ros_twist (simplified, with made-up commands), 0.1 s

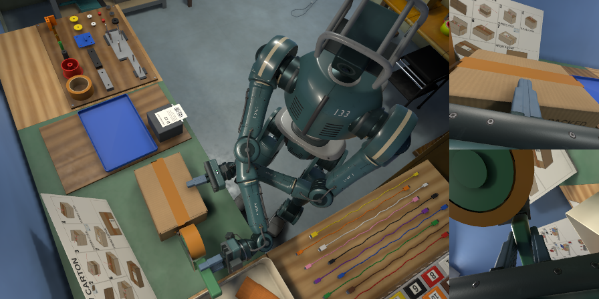R 664 -3 177, 89 -45 1, 19 37 -91, 22. L 451 -234 116, 84 -53 -11, -53 -85 0, 0. Base. Camera 840 65 1268, -44 -22 -87, -60 80 11

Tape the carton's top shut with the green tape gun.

right_twist: {linear: {x: -0.001, y: -0.017, z: 0.114}, angular: {x: 0.44, y: -0.15, z: -0.04}}
right_gripper: {position: 0.000}
left_twist: {linear: {x: 0.000, y: 0.000, z: 0.000}, angular: {x: 0.00, y: 0.00, z: 0.00}}
left_gripper: {position: 0.000}
cmd_vel: {linear: {x: 0.000, y: 0.000}, angular: {z: 0.00}}
